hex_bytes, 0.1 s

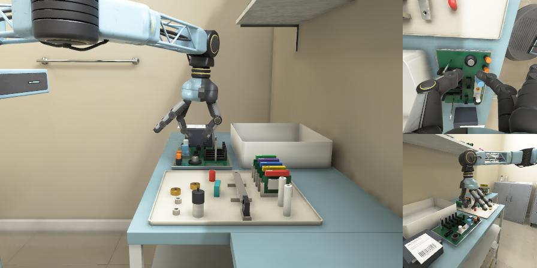R -12 209 1044, -6 100 1, -100 -6 0, 28, tips 0 -27 176, 30 125 157, 0 24 178, -30 124 157. Camera 321, 0 20 98, 100 0 0

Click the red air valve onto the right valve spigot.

9177A4827800800800D17800800800800800800800800800800800800
